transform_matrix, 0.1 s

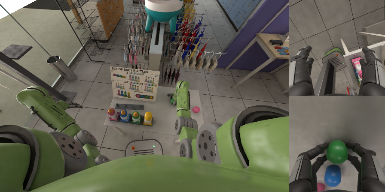R 487 -318 21, 0 0 -100, 100 -6 0, 43, tips 19 -29 147, 18 30 147, -18 31 147, -18 -29 147. L 354 471 216, 0 0 -100, 83 -56 0, 126, tips 18 74 147, 18 -74 147, -18 -74 147, -18 74 147. Base. Camera 99 -5 842, 50 -4 -87, -8 -100 0
right matrix: 0.059 0.998 0.004 0.487 0.998 -0.059 -0.001 -0.318 -0.001 0.004 -1.000 0.021; gripper: 0.043; thumb: 0.019 -0.029 0.147; index: 0.018 0.030 0.147; middle: -0.018 0.031 0.147; ring: -0.018 -0.029 0.147
left matrix: 0.564 0.826 0.005 0.354 0.826 -0.564 0.002 0.471 0.004 0.003 -1.000 0.216; gripper: 0.126; thumb: 0.018 0.074 0.147; index: 0.018 -0.074 0.147; middle: -0.018 -0.074 0.147; ring: -0.018 0.074 0.147
base: 0.000 0.000 0.000

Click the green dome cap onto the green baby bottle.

right matrix: 0.059 0.998 0.005 0.487 0.998 -0.059 -0.002 -0.318 -0.001 0.005 -1.000 0.021; gripper: 0.029; thumb: 0.019 -0.021 0.145; index: 0.018 0.019 0.144; middle: -0.018 0.019 0.144; ring: -0.018 -0.019 0.144
